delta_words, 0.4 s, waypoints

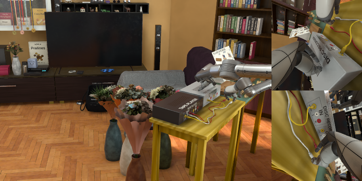R 706 762 2001, 35 82 45, -80 0 60, 11, tips 15 31 135, 16 70 136, 6 47 80, -11 44 71. L 482 682 2002, -43 82 38, -66 0 -75, 7, tips 16 -34 135, 17 -67 135, 6 -47 80, -11 -44 71. Base. Camera 795, 0 33 94, 100 -1 0

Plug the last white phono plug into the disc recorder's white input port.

R down 19 tipaway 0 close 1t500500500i500499500m500500499r500500500 L right 0 open 1t500500500i500500500m500500500r500500499 B500500500
